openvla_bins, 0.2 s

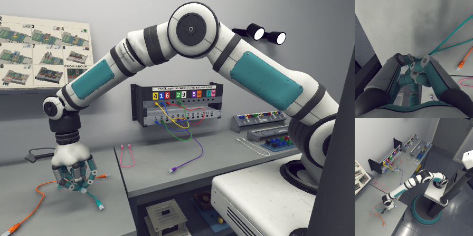R -308 214 572, 5 98 22, 54 -21 82, 7, tips 0 -1 141, -14 4 115, 6 13 140, -9 17 142, 20 7 90. Base. Camera 1308, 2 -96 -27

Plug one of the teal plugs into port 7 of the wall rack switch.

129 99 124 136 114 140 0 128 128 128 128 128 128 128 128 128 128 128 128 128 128 128 128 128 128
